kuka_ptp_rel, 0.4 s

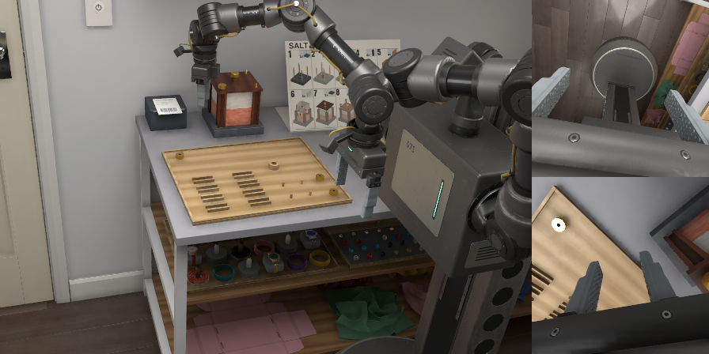R joints -36 135 -1 67 -60 50 126, 466 -675 163, -1 0 -100, -50 -87 1, 44. L joints 161 15 -122 117 -45 56 -164, 370 112 307, 0 0 -100, 0 -100 0, 110. Torso joints 570. Base. Camera 933 1040 982, -32 -79 -52, -94 33 8

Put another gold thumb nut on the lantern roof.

R: PTP_REL {A1 -10.53, A2 4.82, A3 5.25, A4 1.39, A5 12.05, A6 -1.77, A7 -13.30}
L: PTP_REL {A1 0.02, A2 0.00, A3 0.03, A4 0.03, A5 0.01, A6 0.00, A7 0.05}
